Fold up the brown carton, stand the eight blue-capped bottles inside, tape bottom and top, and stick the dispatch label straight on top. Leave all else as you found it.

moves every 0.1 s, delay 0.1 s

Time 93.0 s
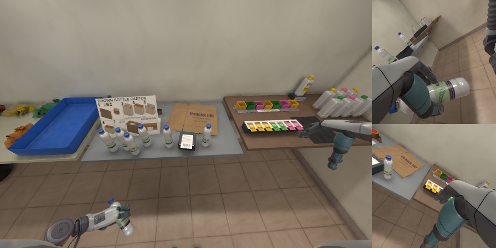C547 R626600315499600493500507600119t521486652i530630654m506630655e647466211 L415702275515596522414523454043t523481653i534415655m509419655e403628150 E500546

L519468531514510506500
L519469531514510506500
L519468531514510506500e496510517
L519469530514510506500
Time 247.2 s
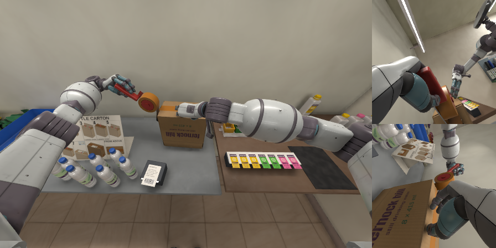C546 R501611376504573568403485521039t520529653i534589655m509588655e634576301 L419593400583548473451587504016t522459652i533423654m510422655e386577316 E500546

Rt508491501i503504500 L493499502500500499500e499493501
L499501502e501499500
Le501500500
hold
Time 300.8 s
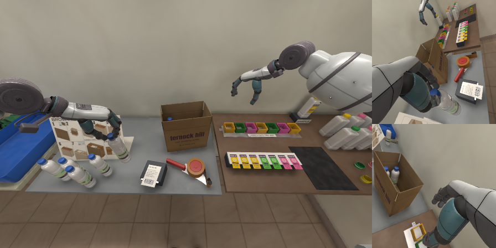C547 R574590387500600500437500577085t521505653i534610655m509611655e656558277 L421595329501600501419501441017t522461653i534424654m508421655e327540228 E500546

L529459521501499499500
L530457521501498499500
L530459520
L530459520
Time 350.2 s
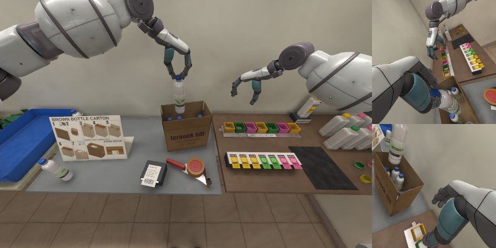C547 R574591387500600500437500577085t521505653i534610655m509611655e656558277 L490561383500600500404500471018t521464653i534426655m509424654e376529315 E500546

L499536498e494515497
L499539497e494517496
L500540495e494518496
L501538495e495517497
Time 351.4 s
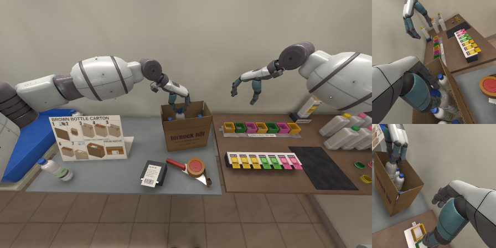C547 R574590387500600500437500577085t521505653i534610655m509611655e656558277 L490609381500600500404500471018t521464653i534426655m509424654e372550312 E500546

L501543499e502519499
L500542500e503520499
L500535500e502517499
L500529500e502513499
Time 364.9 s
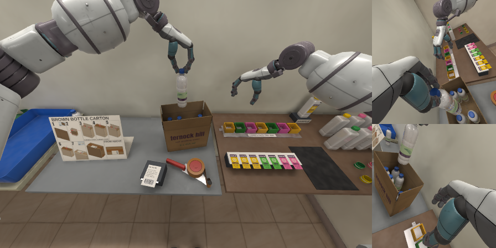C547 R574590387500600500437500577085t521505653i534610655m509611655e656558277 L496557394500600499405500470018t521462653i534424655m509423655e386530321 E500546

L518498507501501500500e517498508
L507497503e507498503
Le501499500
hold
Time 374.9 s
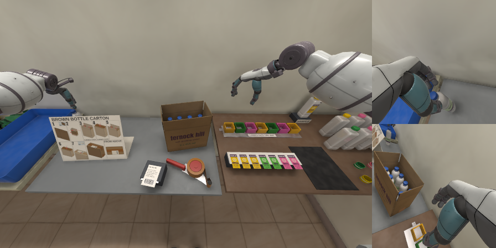C547 R574590387500600500437500577085t521505653i534610655m509611655e656558277 L304626417501600500571499429043t522474653i534410655m509410655e349553286 E500546

L481503502500494501500e512503514
L491502502
hold
L500500500
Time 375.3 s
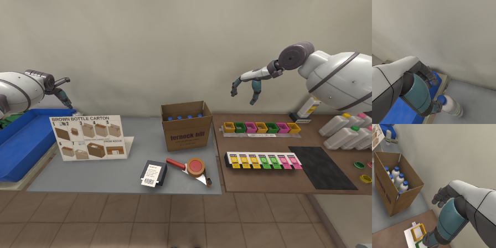C547 R574591388500600500437500577085t521505653i534610655m509611655e656558277 L296627418501600500576499435043t522474653i534410655m509410655e354554293 E500546

hold
hold
L501504499
L502509499
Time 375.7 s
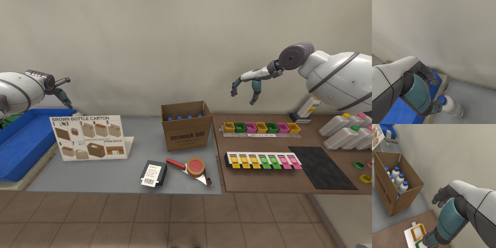C547 R574591388500600500437500577085t521505653i534610655m509611655e656558277 L296628418500600500576500435043t522474653i534410655m509410655e354555293 E500546

L503516498
L504519498t500498500i500504500m500502500
L503520498t500495500i500507500m500505500
L502516499i500507500m500505500
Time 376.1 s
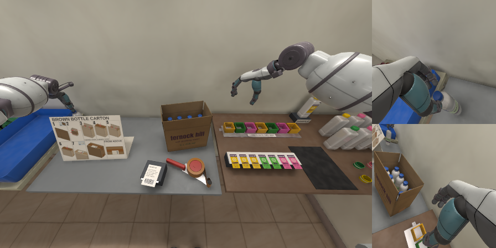C547 R574591388500600500437500577085t521505653i534610655m509611655e656558277 L298634417500600500576500435041t522473653i534413655m509411655e354557292 E500546

L501511499t500496500i500507499m500505500
L501506500t500496500i500507499m500505500
L501502500t500496500i500506500m500505500
Lt500496500i500499500m500505500
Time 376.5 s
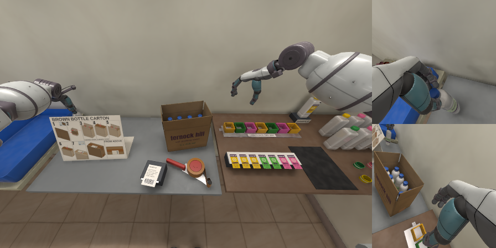C547 R574591388500600500437500577085t521505653i534610655m509611655e656558277 L298638417500600500576500435027t522467653i534422654m509418655e354559293 E500546

Lt500496500m500501500
Lt499496500m500499500
Lt500497499i500502500m500503499
Lt500491498i499507499m499508498
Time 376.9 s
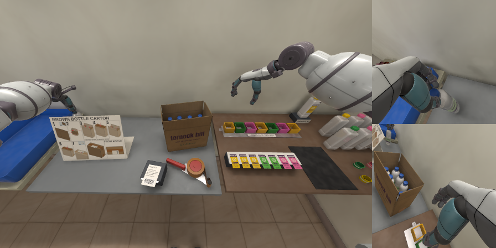C547 R574591388500600500437500577085t521505653i534610655m509611655e656558277 L298639417500600500576500435023t522463653i534420654m509419655e354559292 E500546

Lt501489497i499508498m499509497
Lt501489497
Lt501485495i499506498m500510496
Lt501482494i499507498m500511496
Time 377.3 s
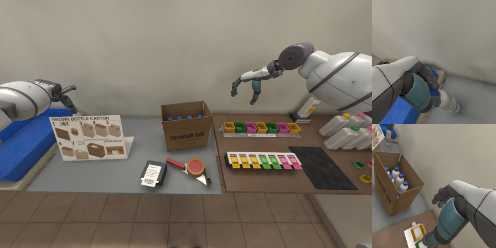C547 R574591388500600500437500577085t521505653i534610655m509611655e656558277 L298639417500600500576500435019t522462653i534424654m508421654e354559292 E500546

Lt501481494i499508498
hold
L500500500m499512496
hold
L500499500
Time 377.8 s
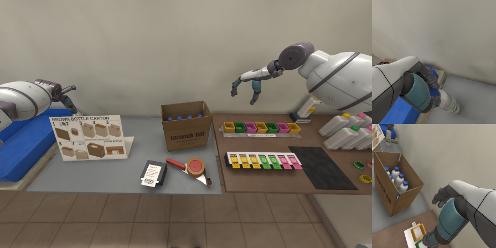C547 R574591388500600500437500577085t521505653i534610655m509611655e656558277 L298639417500600500576500435018t522462653i534425654m509421654e354560292 E500546

L500498500
L500494500
L502487500t501479494i498508497m500512495
L505479499500501500500t501477492i498510496m500513494
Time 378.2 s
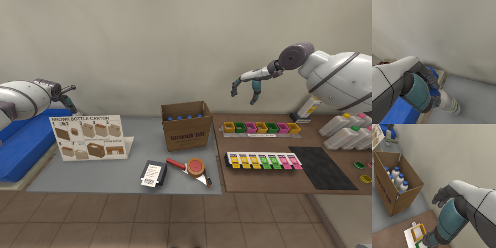C547 R574591387500600500437500577085t521505653i534610655m509611655e656558277 L298638416500600500576500435018t522462653i534425654m508421655e354559292 E500546

L513471497500504499500t502474491i498511496m500515493
L522466495500507498500t502473490i498512496e483482482
L532463494499509497500e483481479
L539463493499511497500e484484478
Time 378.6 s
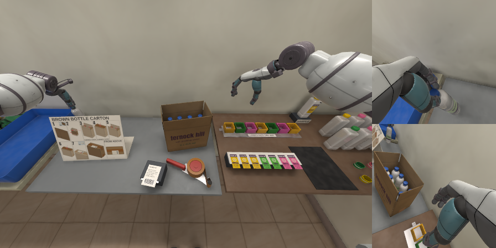C547 R574590387500600500437500577085t521505653i534610655m509611655e656558277 L305626416502600500571499430018t522461653i533425654m509421655e349554286 E500546

L543464493499513496500e486486480
L543464493499514496500e488487483
L543464493499514496500e491488486
L544463493499513496500e493489488
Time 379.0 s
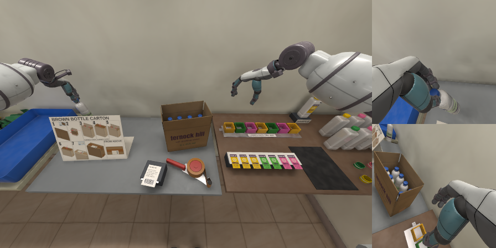C547 R574590387500600500437500577085t521505653i534610655m509611655e656558277 L323611413506600498556496417018t522461653i533425654m509421655e343547277 E500546

L544462494500513496500e495489491
L543464493499514497500e496491493
L544464494499514497500e498491496
L544464494499514497500e499492498
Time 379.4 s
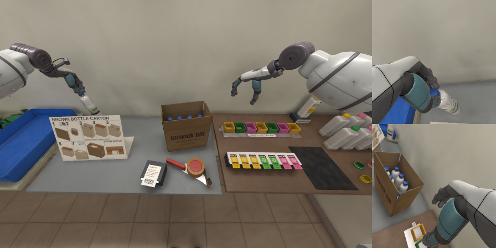C547 R574590387500600500437500577085t521505653i534610655m509611655e656558277 L342596410509600497539494408018t522461653i533425654m509421655e340543273 E500546

L544462494500515497500e500491500
L544464493500515497500e500492500
L544463493500514497500e501491502
L544463493500514498500
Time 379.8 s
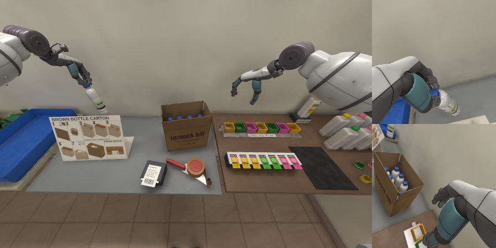C547 R574590387500600500437500577085t521505653i534610655m509611655e656558277 L360582407511599495518493402018t522461653i533425654m509421655e340540272 E500546

L544462494500515498500
L544463494500515498500
L545465494500515498500
L546467493500515498500e507490512
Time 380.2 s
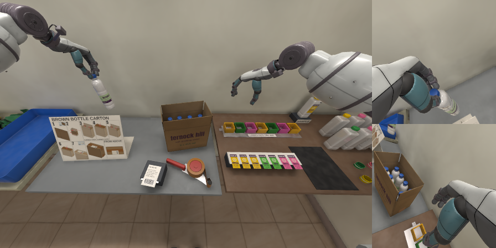C547 R574590387500600500437500577085t521505653i534610655m509611655e656558277 L379567404511599493497494400018t522461653i533425654m509421655e341537274 E500546

L548473493500515499500e508491512
L550479493501515499500e508494513
L552488492501515499500e508497513
L554496492501515499500e509500515
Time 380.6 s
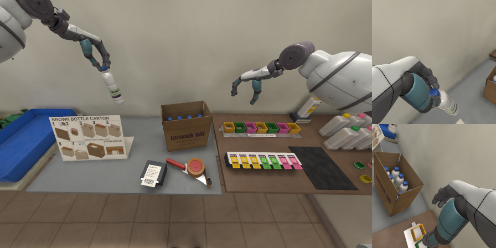C547 R574590387500600500437500577085t521505653i534610655m509611655e656558277 L400557402510599492475495403018t522461653i533425654m509421655e344533279 E500546

L555496492501515499500t501474491m499516493e510500515
L555497492501514499500e512500517
L555498491501515500500e513501519
L555498491501515500500e515501520
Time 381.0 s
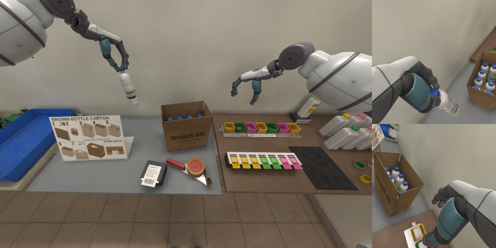C547 R574590387500600500437500577085t521505653i534610655m509611655e656558277 L423557398509599492454497411018t522461653i533425654m509421655e348534286 E500546

L555499491501515500500e516501521
L555497492502515500500e517499521
L555499491502515500500e519500523
L555498491502515500500e521500524
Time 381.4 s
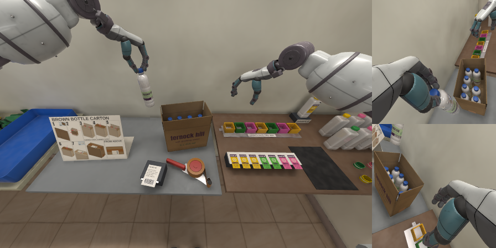C547 R574591387500600500437500577085t521505653i534610655m509611655e656558277 L447557395506600493435498424018t522461653i533425654m509421655e355533295 E500546

L555496491502515500500e524499524
L555498491502515500500e526500525
L555497491502515500500e528499525
L555499491502515501500e530500526
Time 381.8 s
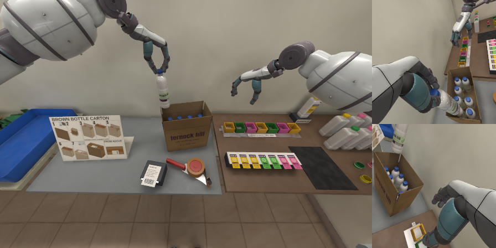C547 R574590388500600500437500577085t521505653i534610655m509611655e656558277 L471557391504600495420500440018t522461653i533425654m509422655e365533306 E500546

L555498491502515501500e532499525
L554498491502515501500e533498524
L550497491503514500500e532498522
L545498492503513500500e530499519
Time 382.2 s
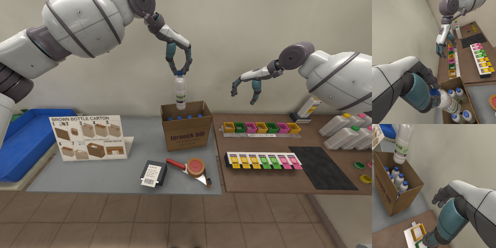C547 R574591387500600500437500577085t521505653i534610655m509611655e656558277 L494557388501600498408500460018t522461653i533425654m509421655e379533317 E500546

L533498494502509500500
L521497496501506500500
L508498498
L502498499500501500500
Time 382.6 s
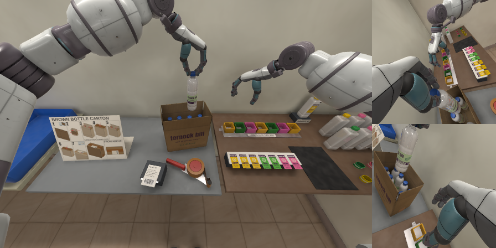C547 R574591387500600500437500577085t521505653i534610655m509611655e656558277 L507557386500600500404500472018t522461653i533425654m509421655e389533323 E500546

hold
hold
hold
Lt500473490i498511496
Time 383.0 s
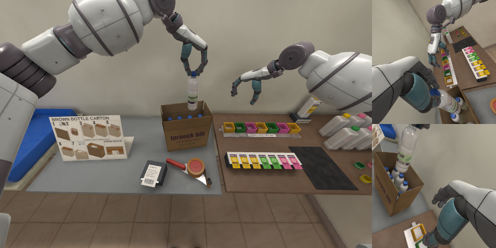C547 R574591387500600500437500577085t521505653i534610655m509611655e656558277 L507557386500600500404500472018t522461653i533425654m509421655e390533324 E500546

hold
L500499499
hold
hold
